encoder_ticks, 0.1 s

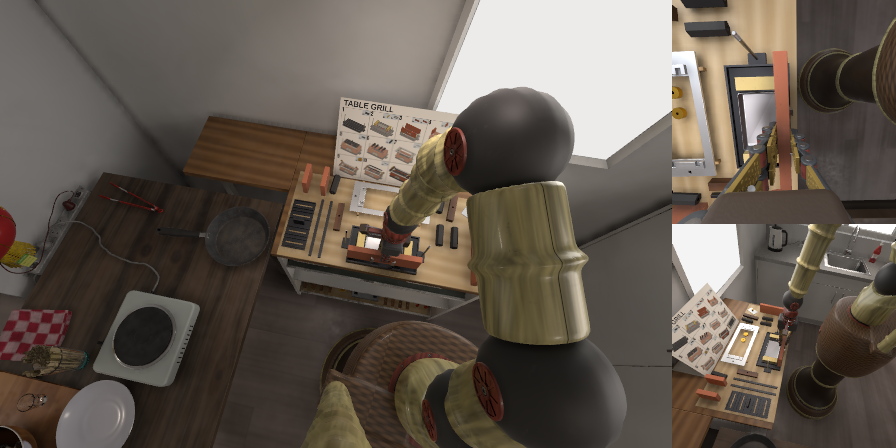R joints -28 14 46 110 -1 10 108, 376 181 125, 0 0 -100, -98 -18 0, 18. Torso joints 420. Base. Camera 33 216 1048, 38 15 -91, 36 -93 0
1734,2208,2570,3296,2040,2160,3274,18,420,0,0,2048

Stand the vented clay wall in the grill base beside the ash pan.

1735,2222,2579,3287,2039,2145,3279,0,420,0,0,2048
